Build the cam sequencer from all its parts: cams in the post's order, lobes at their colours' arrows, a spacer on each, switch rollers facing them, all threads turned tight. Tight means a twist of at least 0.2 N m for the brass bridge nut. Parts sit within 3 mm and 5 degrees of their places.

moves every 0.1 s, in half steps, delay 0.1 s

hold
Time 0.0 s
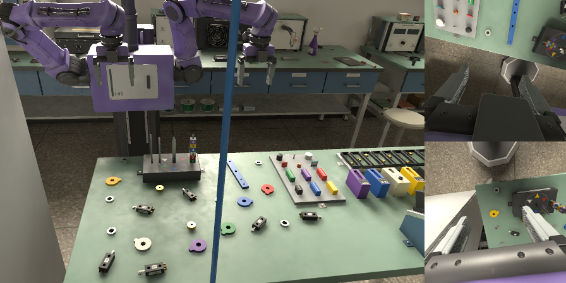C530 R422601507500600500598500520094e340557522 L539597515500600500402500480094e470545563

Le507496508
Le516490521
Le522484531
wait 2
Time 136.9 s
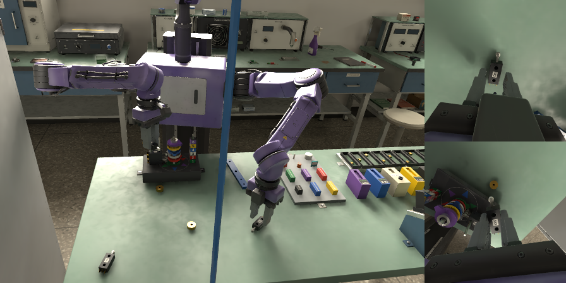C530 R456636472502600493454495411021e374592496 L542670427500600500425500566033e582589496

R502476570499388498500e479490518
R503482574500404500500
R502490572500430500500
R502498557500460500500
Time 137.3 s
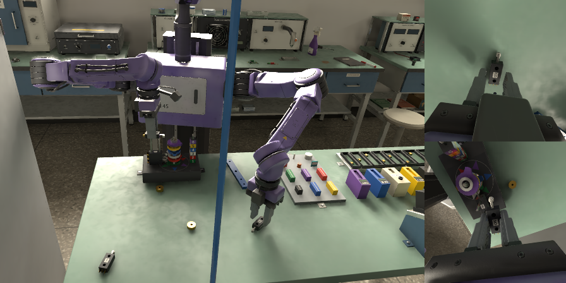C530 R456633483506600494506494400021e371591499 L542670427500600500425500566033e582589496

R500502537
hold
hold
hold
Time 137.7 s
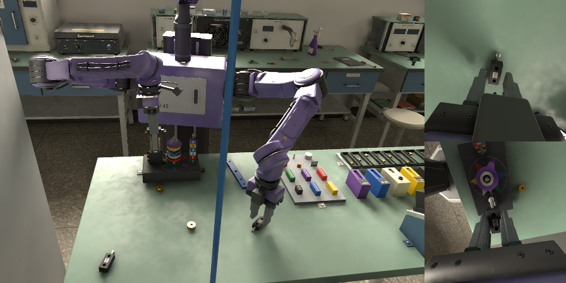C530 R456633488506600495514494401021e370591499 L542670427500600500425500566033e582589496

hold
hold
hold
R503500500
L498498501
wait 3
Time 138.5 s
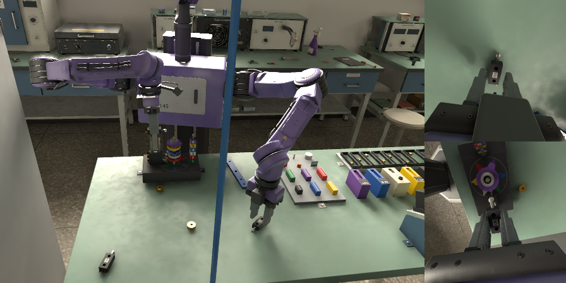C530 R456633488506600495514494401021e370591499 L542670427500600500425500566033e582589496

R500506500502498499500 L500508500502498499500
R501512502502496499500 L500516500502496499500
R498518501 L500522500502494499500
R498520501 L500522500
R498522501 L502520499499496498500
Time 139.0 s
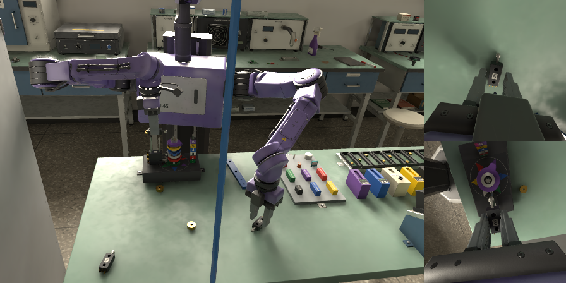C530 R456635488507600496515495401021e370592499 L541672427500600501423500564033e581590495

R498524501 L502516499
R498520501
L500506500
hold
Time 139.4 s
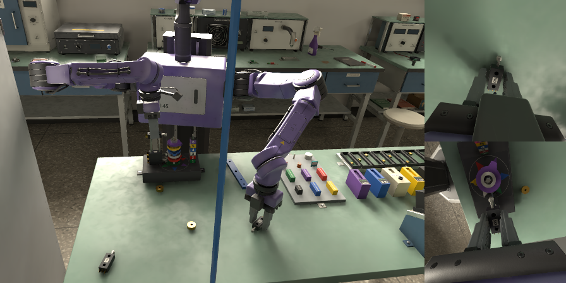C530 R456638488507600496515495401021e369593499 L542675427501600500423501563033e581590495

R498502501
hold
hold
R500524500505500509500
R500548500509500513500
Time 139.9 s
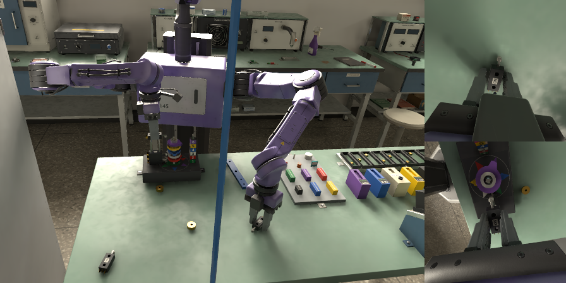C530 R456639488506600496515495401021e370594499 L542675427501600500423501563033e581590495

R500568500509500513500
R500574500
R500560500
R500542500
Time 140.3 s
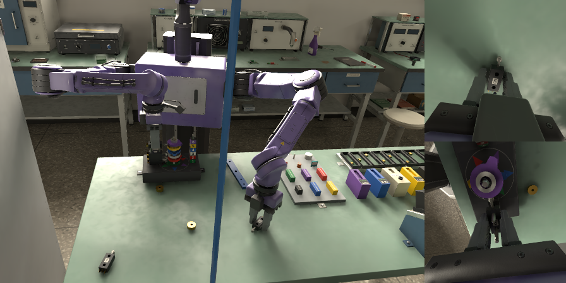C530 R456649488500600500515500401021e372596496 L542675427501600500423501563033e581590495

R500522500
hold
hold
hold
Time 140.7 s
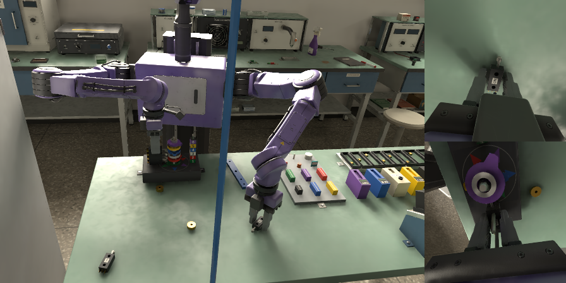C530 R456652488500600500516500401021e373598495 L542675427501600500423501563033e581590495

R500502500500500500512 L500500500500500500467
hold
hold
hold
R500498500 L500496500
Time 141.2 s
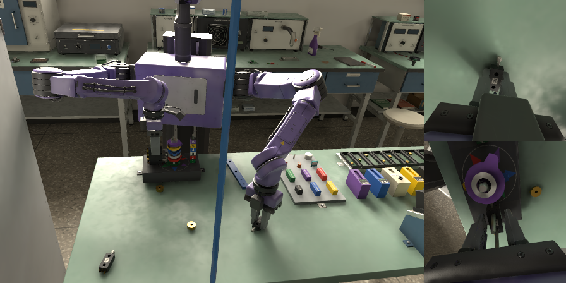C530 R456652488500600500516500401033e373598495 L542675427501600500423501563021e581590495

R500494500 L498492501
R500480500 L494472505500502500500
R500458500 L484446512500504500500
R500432500 L464422526501522502500e506472519
R501406502 L442406543501550502500e507470520
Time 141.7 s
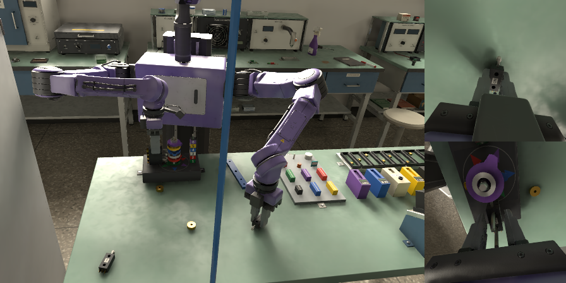C530 R456649487500600500515500401033e373595496 L540670427501600500423501564021e581587496

R498398494 L430410553501578502500e509478519
R496400477502504499500 L425422554501596502500
R491416450503512497500 L427438553501606502500
R484430418502522493500 L428448552501612502500
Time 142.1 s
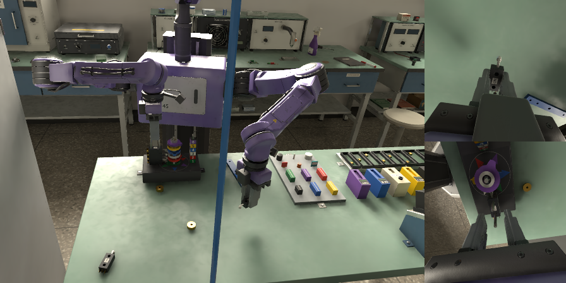C530 R456634486501600500515500401033e373588498 L530657435500600500453500588021e582584499

R480446392501536492500 L430454551503614503500e495498497
R476458375499550487500 L430458551503614503500e492502491
R475470365497562484500 L430462551504614502500e488504486
R474482361494568481500 L428466552503614500500
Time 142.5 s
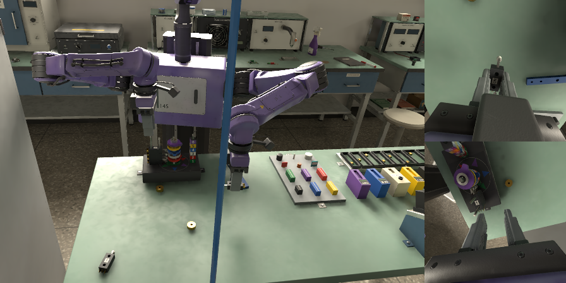C530 R454625470506600500496501400033e373587499 L519650443499600501512499599021e581584498

R473494359494572481500e504528486 L428468552503614500500
R473502359491574481500 L427468553503614500500
R473508359490574482500 L427470553504612502500
R474516358487574482500 L428472555504612502500e468502475
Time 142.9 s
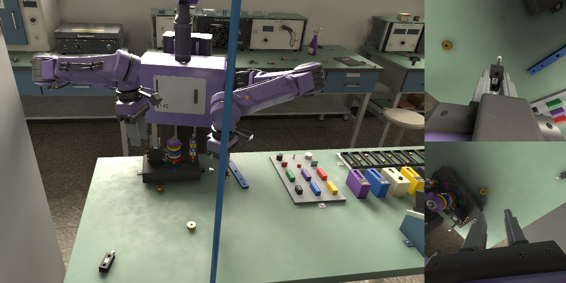C530 R450624449515599494459500409033e374591497 L508645450501600503566498575021e577583495

R476522359486574483500 L427472553503612500500e465504472
R476530359484574485500 L428474555503614500500e461506470
R475536362483574486500 L425476554502614499500e455504470
R475544365482574489500 L425476554503614500500e450504470
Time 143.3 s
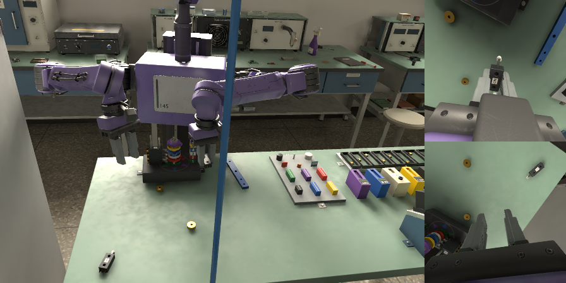C530 R446627427518597481428500431033e378595493 L497640458503600503597497524021e571584491

R476552369481574490500 L425478554502614499500e447506469
R477562374479574492500 L425478554502614499500e444508469
R479572378478574493500 L427480556502614499500e441510469
R481584384478574496500 L425480554502614499500e436512469
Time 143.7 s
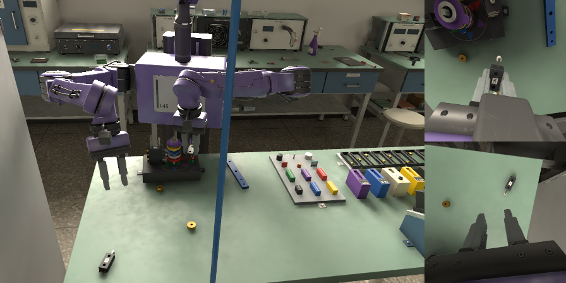C530 R442635407513593466407500464033e384601489 L485637467505600502593496464021e562585486

R483596395479572497500 L424482556502612499500e431514470
R486606408480566499500 L422484557502612499500e427518471
R488616425482556500500 L415484564500608497500e415516473
R493622443484542500500 L402484573500602497500
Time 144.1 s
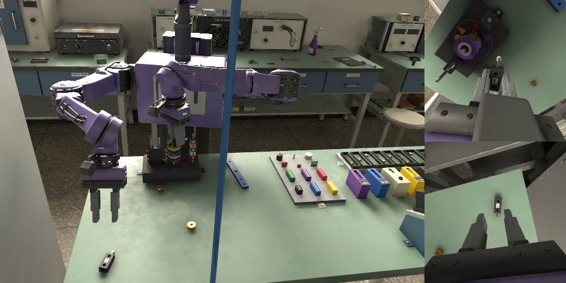C530 R440649391500589455400500500033e394608484 L474634475507600499556495417021e552587481

R496612461490528501500 L402488573499582498500
R497592479493516501500 L413498565500554500500
R499562490 L439504545500530500500
R500536497 L467506526501512502500
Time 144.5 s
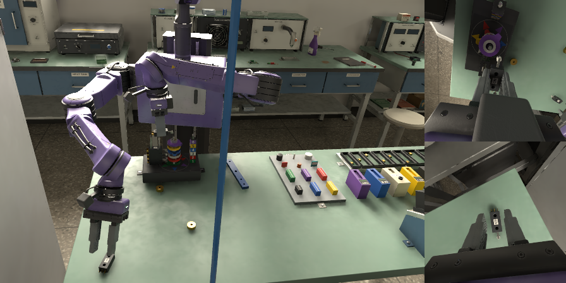C530 R438665385492587451401500516033e399616483 L459633485507600496517494402021e537587479

hold
R503506500
L498500501
hold
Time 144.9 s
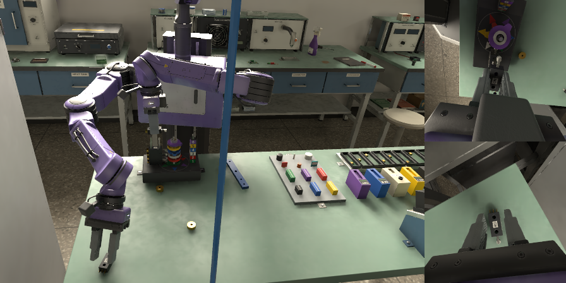C530 R439668385491587451401500516033e399617483 L456633488506600496514495401021e535588479

hold
R501506502 L500506500
R504514502 L501512502
R504520502499500498500 L501518502
R504520502 L501520502
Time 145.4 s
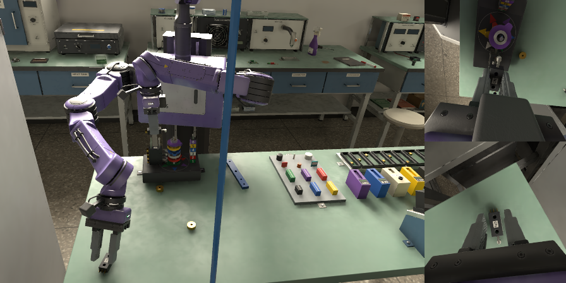C530 R439670385491587451401500516033e400618483 L456634488506600496514495401021e535588479

R503518503 L500524500
R501514502 L498526501
R500510500 L498520501
hold
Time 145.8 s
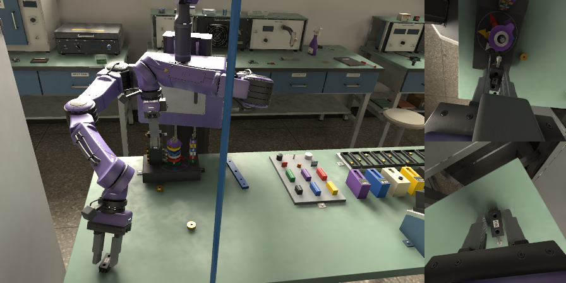C530 R439672385492586450401500516033e399619484 L456638488507600496514495401021e535590478

hold
hold
hold
L501532502505500506500e512542489
L501560502511500512500e525574483
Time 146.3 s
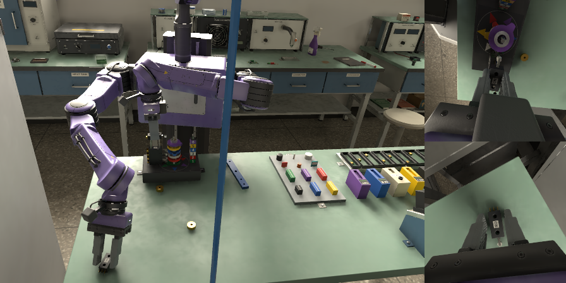C530 R439673385492586450401500516033e400619483 L456639488506600496514495401021e536591478

L501566502511500512500
R500500500 L501550502508500509500
L500526500
hold
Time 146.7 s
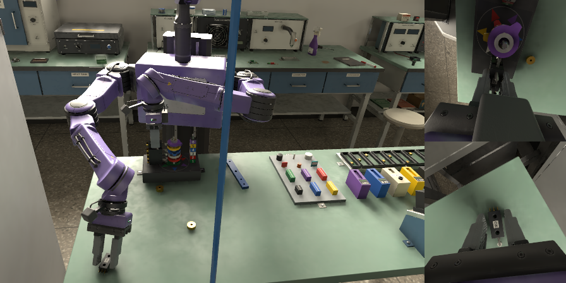C530 R439673385492586450401500516033e400619484 L456648488501600500514500401021e539601476

L500504500
hold
hold
R500500500500500500467 L500502500500500500514
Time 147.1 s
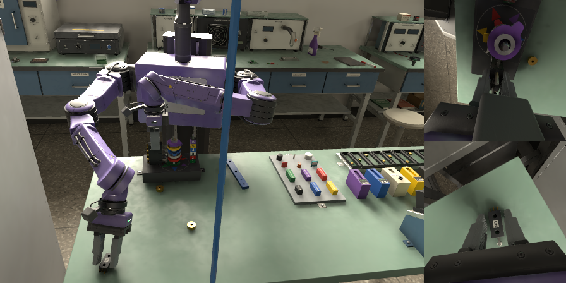C530 R439673385492586450401500516033e399619484 L456648488500600501515501401021e539602475

hold
hold
hold
L500496500
L500490500
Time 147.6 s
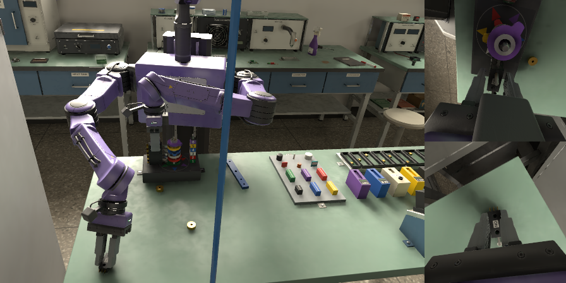C530 R439673385492586450401500516022e399619484 L456649488500600501515501401035e539602475

R500498500 L500470500
R500496500 L500442500
R501488502 L506422500500498500500
R501480504 L515414502500494500500e512442514
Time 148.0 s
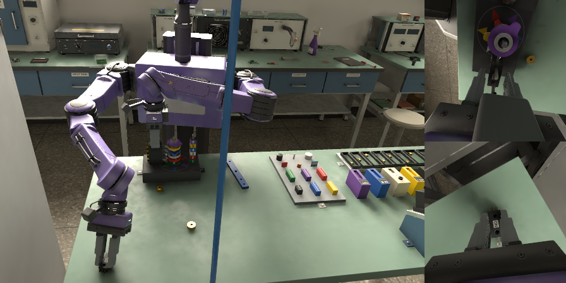C530 R439672385492586450401500516022e399619483 L456642487500600501515501401035e539597476

R502468509 L535424504500480500500
R502458514 L559442504500454503500
R504448526502502499500 L576462505498428504500
R506438540502506499500 L579478505497406505500e595452536
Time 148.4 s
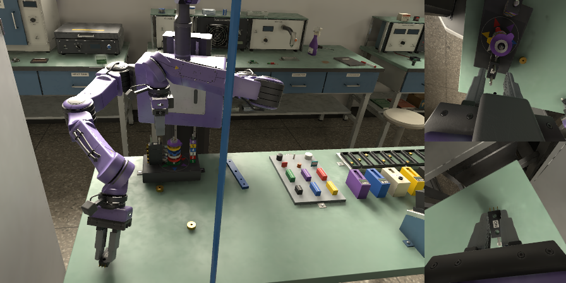C530 R440667387492586450401501517022e397616484 L463632488499600500533500405035e547588479

R508434554502512499500 L576488505497394505500e589454541
R508436564502520499500 L569494506495388507500e580454547
R509442572503526500500 L565498504494386505500e572452549
R512446577503530500500 L562500504493386504500e563452551
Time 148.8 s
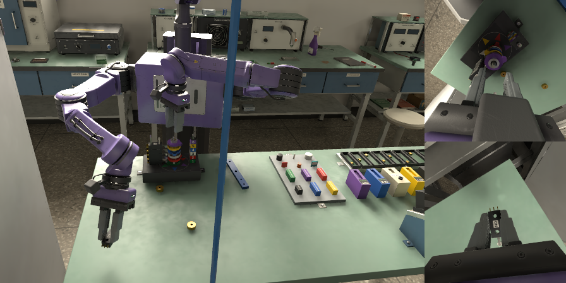C530 R441657395489586451403501524022e391610485 L475630489496600496579500438035e560581486

R511450583503534500500 L562502504494386502500
R513454584502536499500 L562504504493386501500
R511458586502538499500e488468508 L561506506493386501500
R513460587502540499500 L561508506492386499500
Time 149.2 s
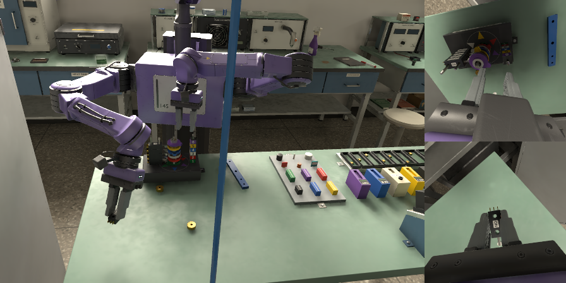C530 R443650408481587454409502541022e388604486 L484631489499600491600500494035e568574495

R512462590502540499500 L561510506492386497500e529458554
R512464590503540497500 L561512503492386497500e522460553
R512466590503540497500 L561514503493384495500e515462551
R512468590503540497500 L559516504493384495500e511462549
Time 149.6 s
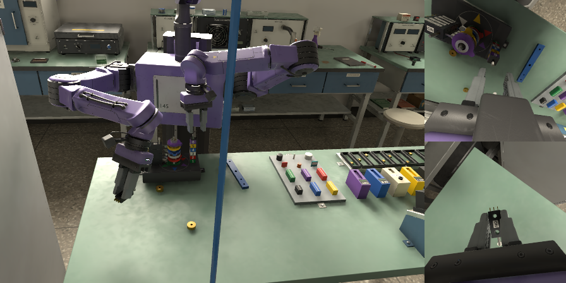C530 R444644422473587460419503559022e388599488 L493633490507599488585500552035e573567503

R514470592502538499500 L559516504493384492500e507462547
R514472592500538497500 L559518504495386491500
R515474593500538497500 L556520504495386491500
R512474593500540497500 L556524504498386491500
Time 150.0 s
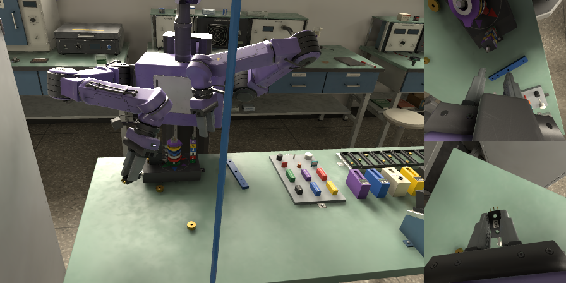C530 R446639435467588465433504574022e388594489 L503636491517598493540500592035e573562510

R513476594502540499500 L555526502498384491500e499476535
R513476594502540499500 L555528502501384492500e499480530
R515478593502540499500 L554530504501386492500e510498515
R515478593502538499500 L551532503502386490500e516506510
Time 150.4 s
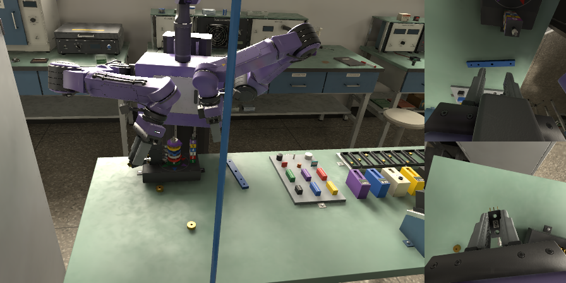C530 R448636450461588473449504586022e389589489 L511640491522598505479500598035e574559515

R515480593500538497500e512468508 L549536505503386492500e521510508
R515482596500538497500e513460512 L548538503505386490500e520508514
R515484596500538497500e515454514 L545540503505386493500e520506517
R515484596502536499500e516456515 L542544503506386495500e521506518
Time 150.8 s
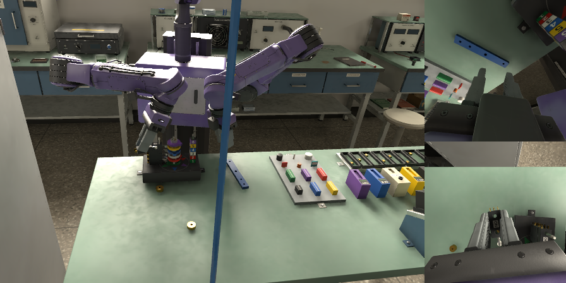C530 R450633464458589480467505594022e391584491 L518646492518596520427500568035e577560517

R515484596502532499500e513458515 L540548503507386496500e524508521
R513488594500526500500e513466512 L537552502507386496500e527512522
R512492590500520500500e511472512 L534562502509386498500e529518518
R512496580500514500500e509480508 L531578502507388499500e532524512
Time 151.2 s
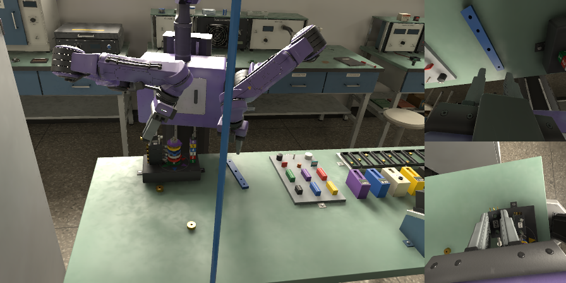C530 R452631478456589486482506598022e393578493 L524654492504595531401500514035e581562520

R510500566 L527586503507406499500e527526500
R508504546 L520584501504436499500e518526487
R504506529 L511566501503464500500
R502506514 L506540500500484500500
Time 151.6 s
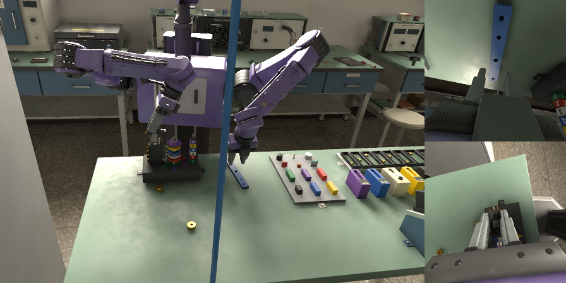C530 R454631487456589488485506599022e394577493 L528666493491594533404500473035e584566519

hold
L500506500
hold
hold
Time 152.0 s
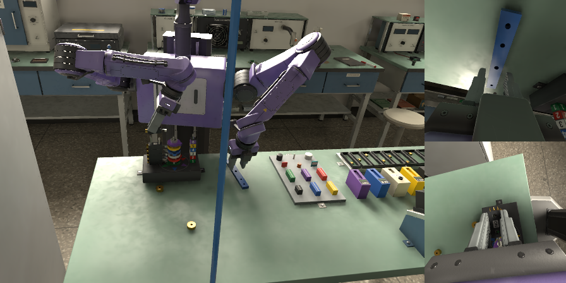C530 R454632488456589488485506599022e394578493 L528669493490594533405500470035e585567519

hold
R500506500502502499500 L500506500
R500510500 L498512501
R500516500 L498516501
R499520498 L497518500
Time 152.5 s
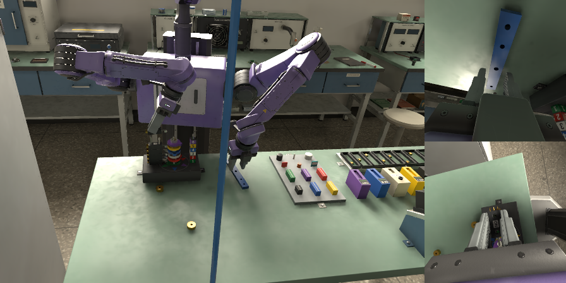C530 R454633488456589489486505599022e394579493 L528670493490594533405500470035e584567518

R498524501 L499516498
R498528501 L500514500
R500534500505500506500 L500512500
R502540499511500512500 L501512502
